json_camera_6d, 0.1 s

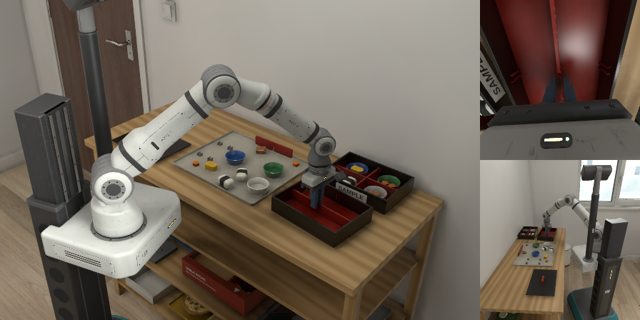R 245 138 1768, 0 86 51, -73 35 -59, 14. Base. Camera 1073, 0 -86 -52
{"arm": {"position": [0.245, 0.138, 1.768], "rotation": [0.682, 0.374, -0.628, -0.731, 0.349, -0.586], "gripper": 0.014}, "base": [0.000, 0.000, 0.000]}

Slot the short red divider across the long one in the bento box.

{"arm": {"position": [0.245, 0.118, 1.757], "rotation": [0.682, 0.374, -0.628, -0.731, 0.349, -0.586], "gripper": 0.014}, "base": [0.000, 0.000, -0.001]}
